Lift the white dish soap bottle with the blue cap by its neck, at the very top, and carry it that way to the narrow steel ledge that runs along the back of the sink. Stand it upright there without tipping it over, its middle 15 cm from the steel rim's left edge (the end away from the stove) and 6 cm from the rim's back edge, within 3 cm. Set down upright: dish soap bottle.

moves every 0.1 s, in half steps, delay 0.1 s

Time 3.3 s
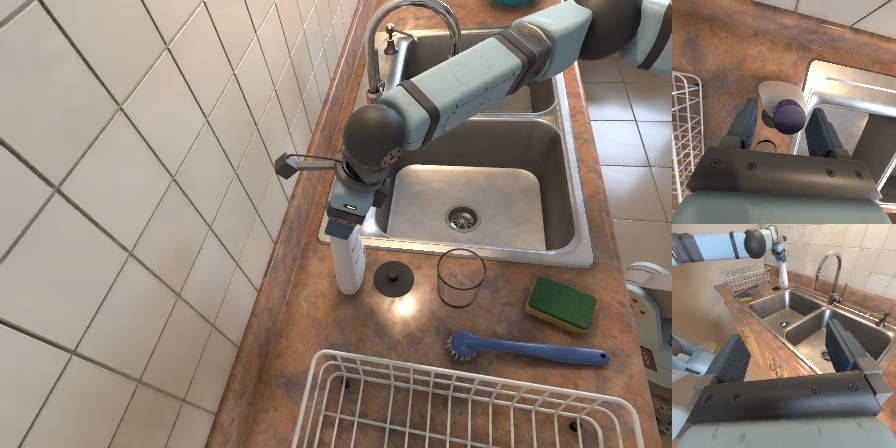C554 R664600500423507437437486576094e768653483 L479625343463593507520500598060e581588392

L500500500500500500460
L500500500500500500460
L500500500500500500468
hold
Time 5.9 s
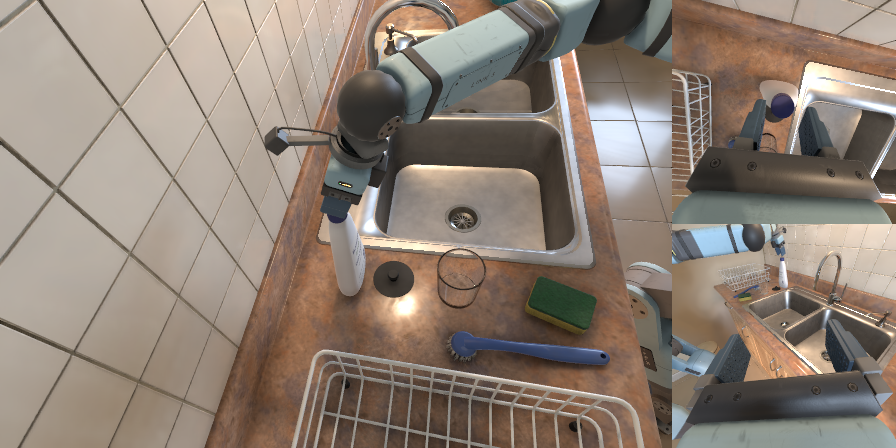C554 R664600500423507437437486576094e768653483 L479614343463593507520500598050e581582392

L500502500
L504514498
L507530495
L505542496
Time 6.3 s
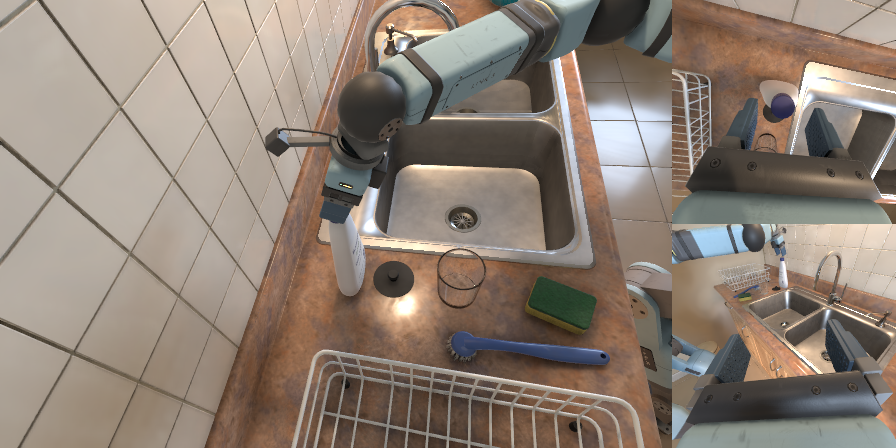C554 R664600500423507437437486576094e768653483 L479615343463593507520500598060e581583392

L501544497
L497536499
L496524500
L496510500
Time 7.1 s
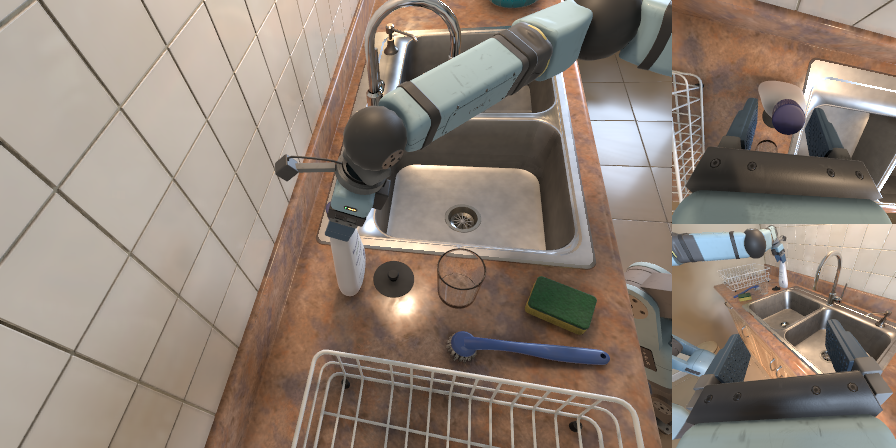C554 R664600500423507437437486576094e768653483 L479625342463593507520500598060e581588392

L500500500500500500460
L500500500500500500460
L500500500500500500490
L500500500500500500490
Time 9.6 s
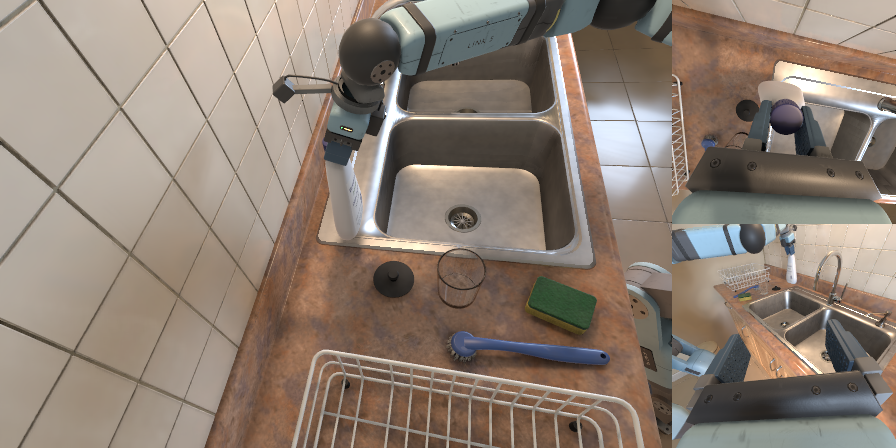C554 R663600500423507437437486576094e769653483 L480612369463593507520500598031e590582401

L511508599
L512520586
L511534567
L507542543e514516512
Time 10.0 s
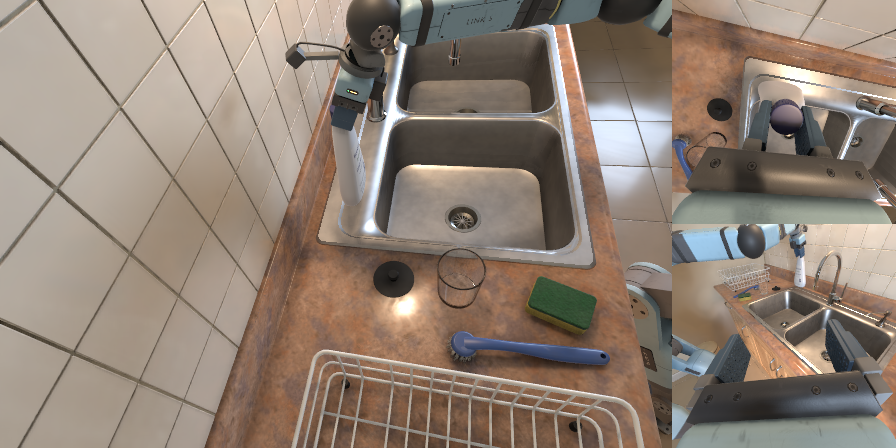C554 R664600500423507437437486576094e769653483 L483614390463593507520500598031e597585407

L504542520
L502532506
L502520499
L502508499
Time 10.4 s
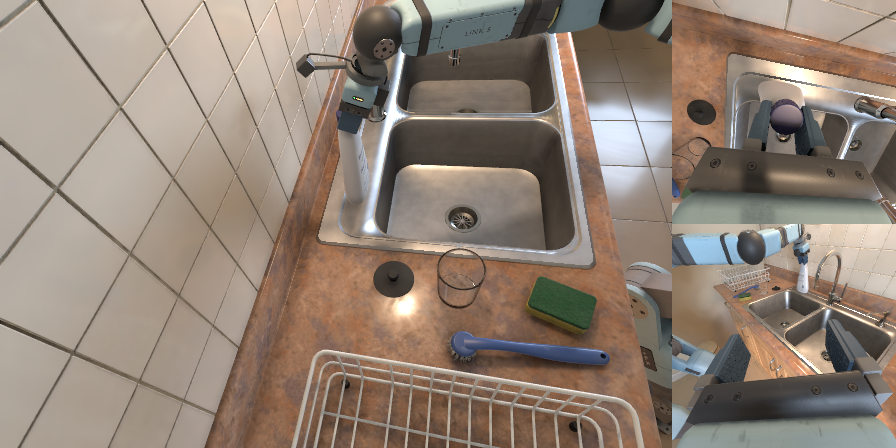C554 R664600500423507437437486576094e769653483 L483624396463593507520500598031e599590409

L502500499
hold
hold
L499502498500500500534
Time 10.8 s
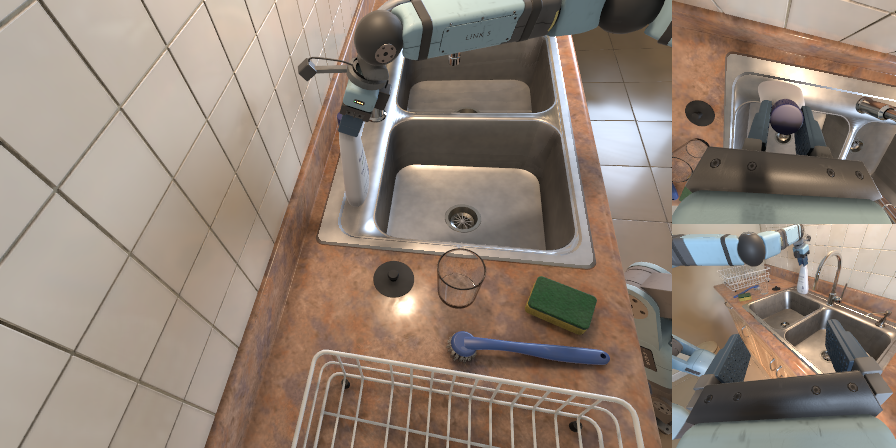C554 R664600500423507437437486576094e769653483 L484625396463593507520500598031e599590409

hold
hold
hold
hold
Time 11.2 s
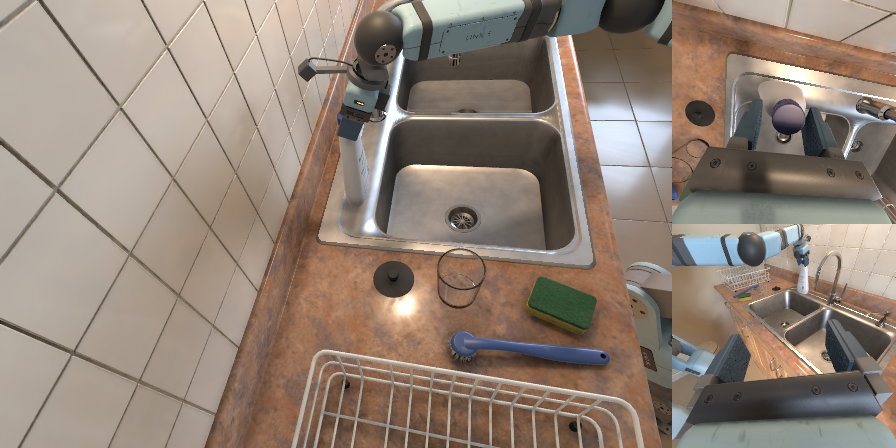C554 R664600500423507437437486576094e768653483 L484625396463593507520500598061e599590409

hold
L506490500
L514472498
L528448495
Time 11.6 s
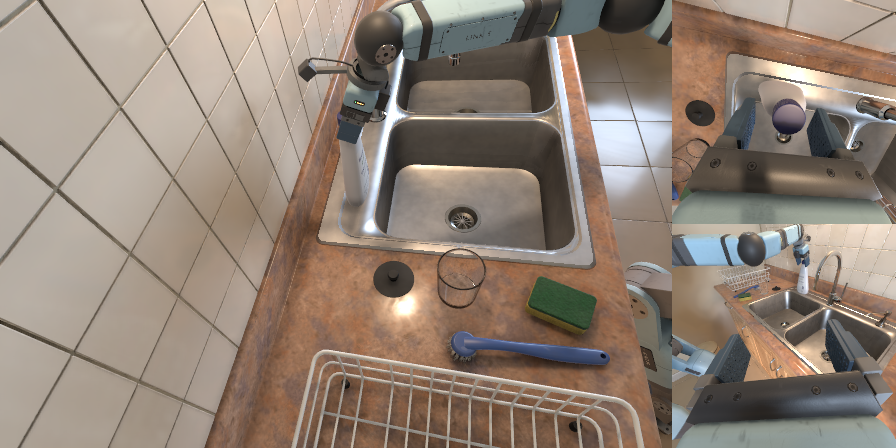C554 R664600500423507437437486576094e769653483 L484625396463593507520500598065e599590410

L543430493
L554426490
L561428490e548460527
L558438489
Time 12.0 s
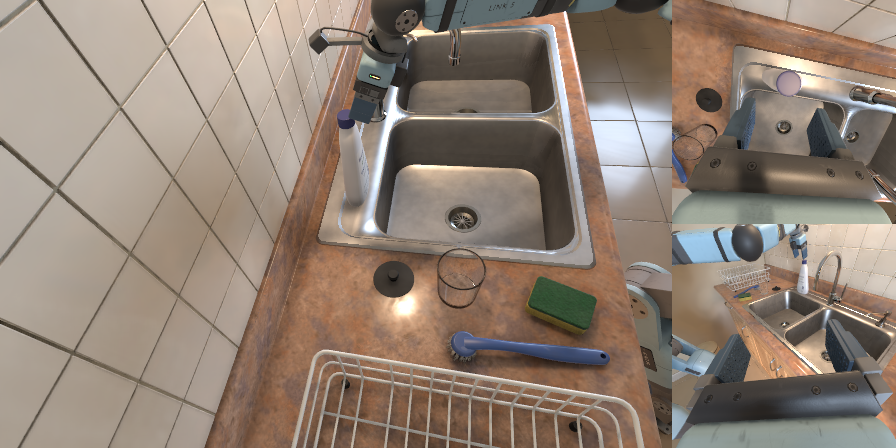C554 R664600500423507437437486576094e768653483 L493611394463593507520500598065e606584414

L550450490
L532468493
L514488496
hold
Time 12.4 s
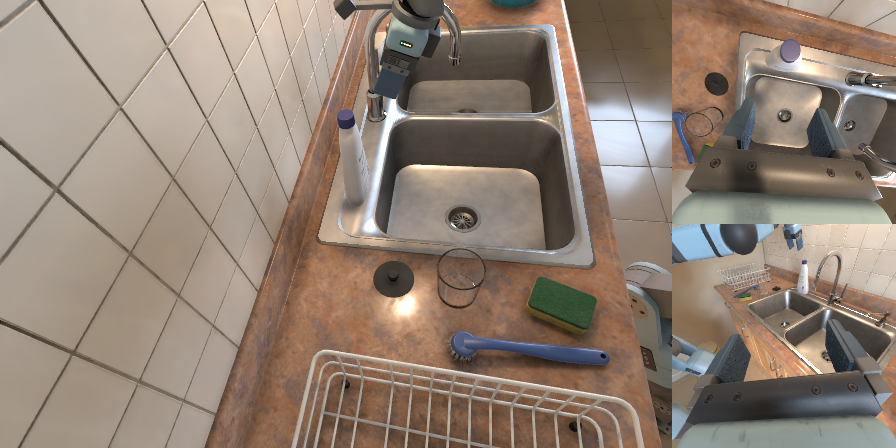C554 R664600500423507437437486576094e768653483 L503600392463592507520500598065e614578418

hold
hold
hold
hold
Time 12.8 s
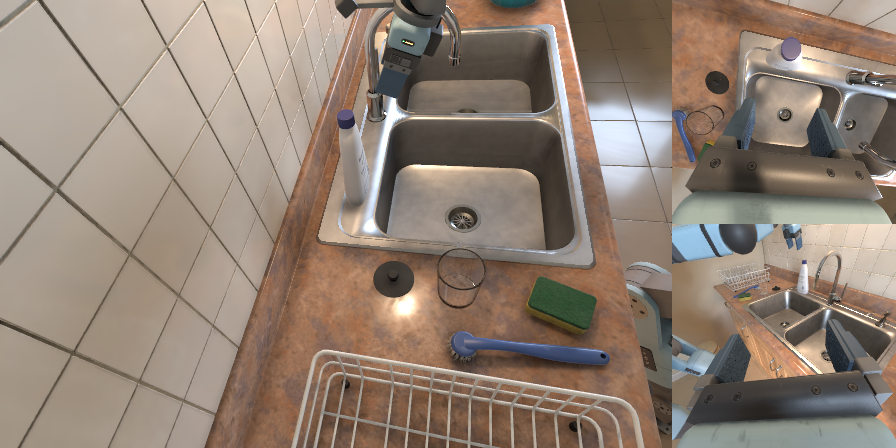C554 R664600500423507437437486576094e768653483 L503600392463593507520500598065e614578418

hold
hold
hold
hold
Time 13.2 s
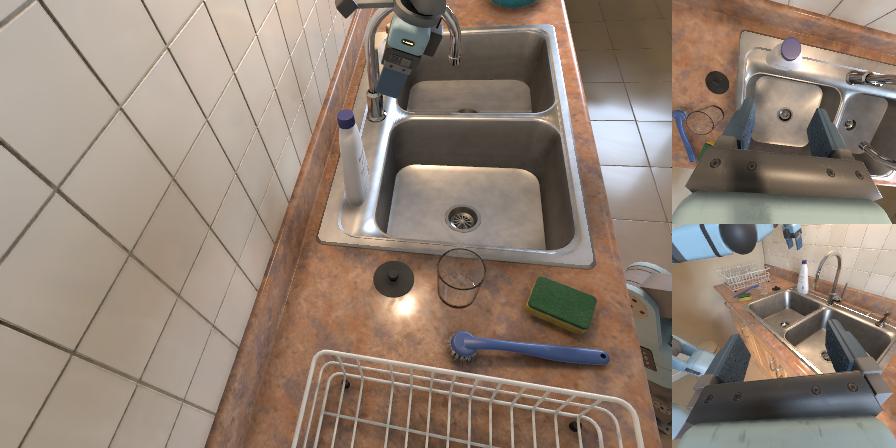C554 R664600500423507437437486576094e768653483 L503600392463593507520500598065e614578418

hold
hold
hold
hold
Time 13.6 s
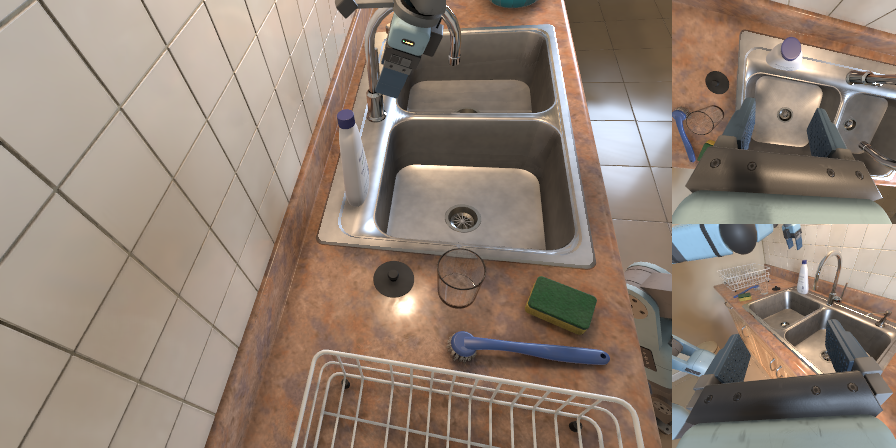C554 R664600500423507437437486576094e768653483 L504600392463593507520500598065e614578418

done
